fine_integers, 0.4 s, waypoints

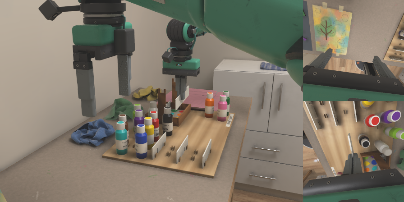R 522 -76 968, 0 -3 -100, 100 1 0, 2. L 509 408 1099, 0 0 -100, 0 -100 0, 110. Base. Camera 264 827 1242, 35 -89 -30, -93 -37 -1
52164,-7606,96778,21967,22120,-364,170,50927,40845,109898,31390,16,-31,11000,0,0,0

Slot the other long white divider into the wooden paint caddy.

57671,-18102,95471,21805,21959,-575,0,50955,40822,109897,31405,14,-22,11000,8,14,-1
